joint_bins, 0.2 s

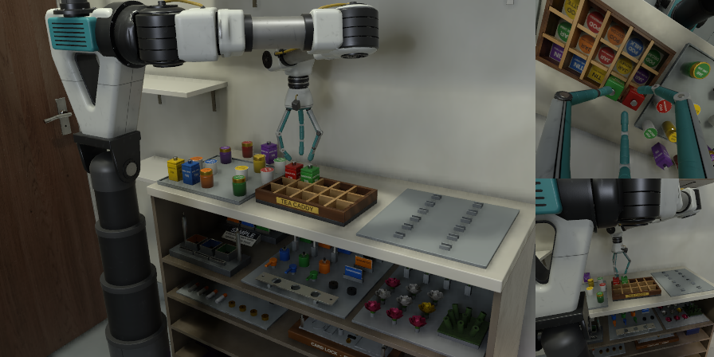R joints 90 55 -106 120 81 -76 -19, 501 -234 116, 0 0 -100, 9 100 0, 56, tips 0 -34 199, 30 17 200, -30 17 200. Torso joints 501. Base. Camera -755 -974 604, 77 53 -36, 55 -83 -4

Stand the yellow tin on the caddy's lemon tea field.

129 113 128 136 127 126 157 83 128 127 128 128 128 128 128 128 128 126 128 128 128
